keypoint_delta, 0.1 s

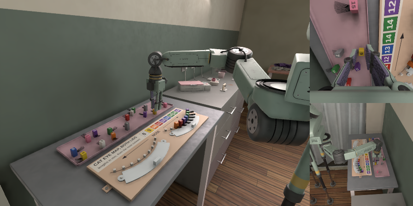R 5 353 810, 0 100 0, 73 0 -68, 24. Base. Camera 391, 0 38 92, 100 -1 0

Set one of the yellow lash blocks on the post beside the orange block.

R501506500500501500500501500 B500500500
